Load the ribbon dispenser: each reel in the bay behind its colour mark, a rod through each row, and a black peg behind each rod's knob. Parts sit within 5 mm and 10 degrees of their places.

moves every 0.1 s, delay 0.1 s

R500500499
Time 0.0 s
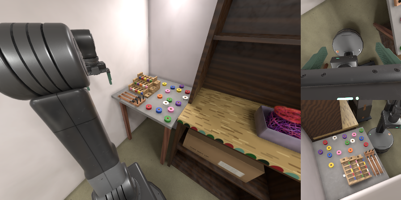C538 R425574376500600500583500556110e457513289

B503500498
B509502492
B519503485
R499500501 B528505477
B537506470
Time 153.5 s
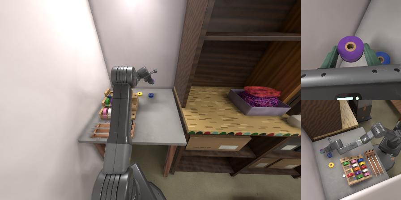C538 R499617481527568568545554429055e467549355

R471472480502506517500
R469473479499505516500
R469476478494503515500
R469479477490500514500
R467481477488499514500
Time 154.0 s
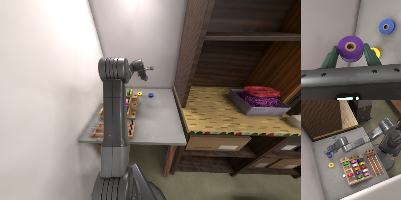C538 R482601470511575565517563424055e462536341

R466482476487499514500
R466484475487498514500
R465486474487498513500
R464491474487498513500
R464496473487498514500
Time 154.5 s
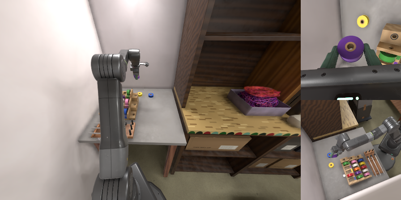C538 R465594458490588547506548412055e460534338

R465502473487499514500
R466509474487499514500
R469519477487499514500
R474527481487498514500
R480533485487498514500
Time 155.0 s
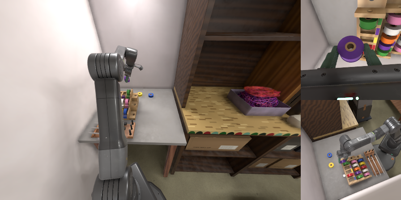C538 R446597445466591525498526403055e459533337

R486535488487499513500
R491533491488499512500
R495528494490499510500
R497518496494499507500
R498508497497500503500
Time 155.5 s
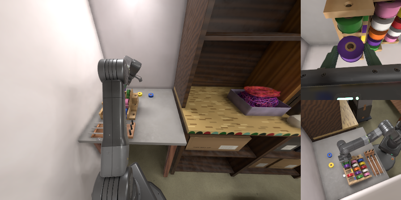C538 R438616439444583503497501400055e462542348

R499501497499500501500
R500499498
hold
hold
R500503499
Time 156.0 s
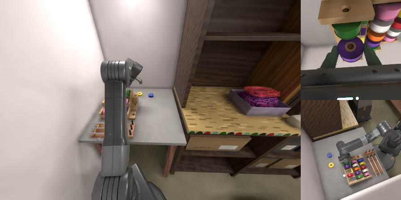C538 R438617439442582501497500400055e462542348

R500506499
R500511500
R500514499
R499514499
R499511498
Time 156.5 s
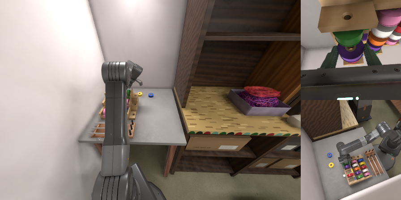C538 R438622439442582501497500400055e462544350

R500507498
R500503498500500500510
R500500499500500500504
hold
hold
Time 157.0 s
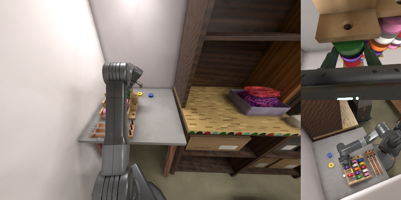C538 R438626439442582501497500400055e462545351

hold
hold
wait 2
R501493498
R504486498501500500500
R508479499503498499500
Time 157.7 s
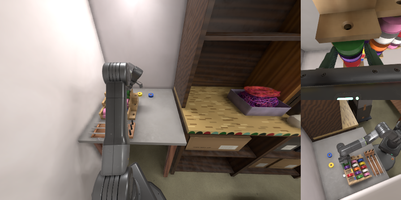C538 R438624439442582501497500400059e462544350

R511477500505495497500
R513480501507491494500
R516485503510488492500
R519491505511487492500
R521496506511487492513
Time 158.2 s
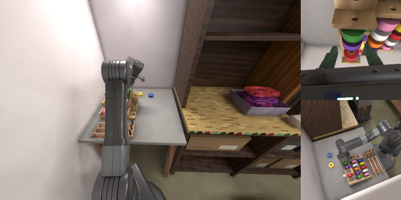C538 R445615440449586504510511401059e463541348

R522500507512487491500
R522503507512487491500
R521504507512488491500
R521506508511488492500
R520506508511487492500
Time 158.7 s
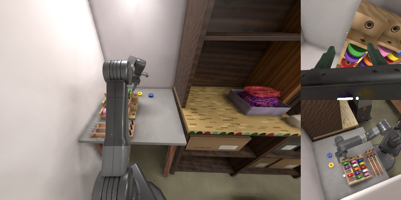C538 R458616445462592513539529413072e465541347

R520507508512487491500
R519507508512487491500
R519507508511487491500
R520509508511487491500
R519509508512488492500
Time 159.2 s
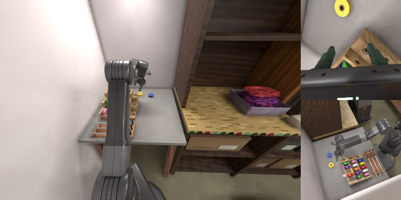C538 R469620451473593525565537433072e467541348

R519508508512488492500
R518509508511487491500
R518510508511487491500
R518510508512487492500
R517509508512487492500
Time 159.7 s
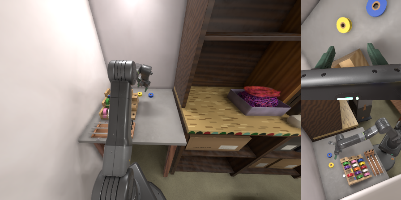C538 R478626455479590537582537457072e470542348

R516509508512488491500
R517510508512488491500
R517511508511487492500
R516511508511487492500
R516511508512487491500
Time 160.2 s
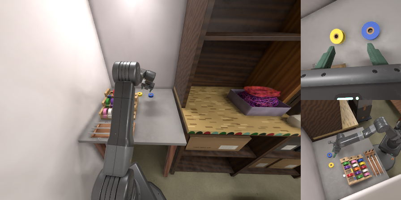C538 R488632461481583552595529487072e474543349

R515511507512487491500
R514511507511487492500
R514512507511487492500
R513512506512488491500
R511511505511489492500
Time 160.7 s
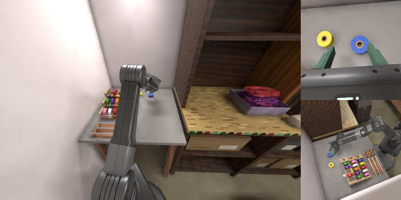C538 R497640466479573565598511518072e481548353

R507511503509490494500
R504507502506493496500
R501503500
R500500499501499499500
hold
